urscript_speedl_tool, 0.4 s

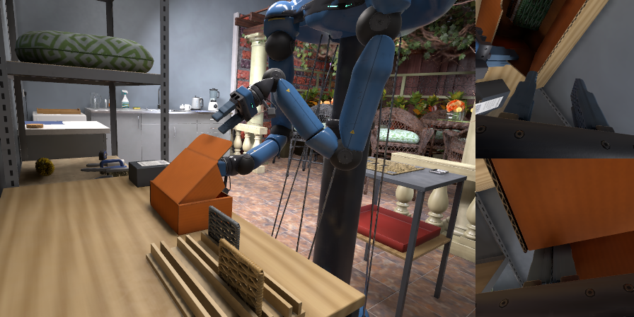R -156 240 930, -86 2 -51, 51 -6 -86, 6. L -49 76 892, -72 62 -31, -31 -69 -65, 46. Base. Camera 346, 1 20 98, 100 -5 0

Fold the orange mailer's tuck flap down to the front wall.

speedl(in_tool([0.000, 0.000, 0.000, 0.00, 0.00, 0.00]), a=5) # right
rq_move(246) # right
speedl(in_tool([-0.060, 0.033, 0.081, 0.26, 0.27, 0.59]), a=5) # left
rq_move(130) # left
set_base([0.000, 0.000, 0.000])
